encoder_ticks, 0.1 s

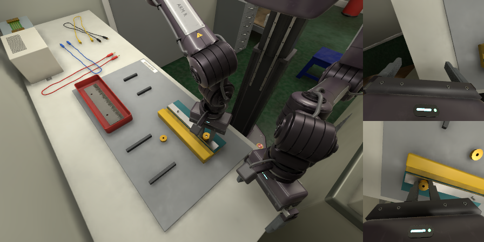R joints 72 6 -98 74 -75 -16 144, 449 28 55, 1 0 -100, 24 -97 0, 23. L joints 11 6 -10 98 21 -93 -45, 549 236 110, 26 8 -96, -53 -82 -21, 110. Torso joints 830. Base. Camera 734 173 554, -44 -40 -80, -66 75 -1
2862,2114,935,2889,1192,1870,3682,23,2172,2120,1939,3161,2282,988,1540,110,830,0,0,2048

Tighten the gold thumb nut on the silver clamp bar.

2857,2115,940,2886,1189,1870,3705,35,2172,2120,1939,3161,2281,988,1540,110,830,0,0,2048
